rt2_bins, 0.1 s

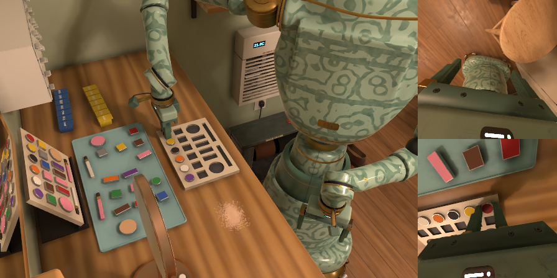R 262 -466 825, -1 0 -100, -71 -71 1, 25. L 346 59 687, 0 0 -100, 0 -100 0, 110. Base. Camera 1029 -32 1651, -67 -25 -70, -36 93 1

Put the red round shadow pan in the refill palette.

0 128 128 128 128 128 128 163 128 128 128 128 128 128 0 128 128 128
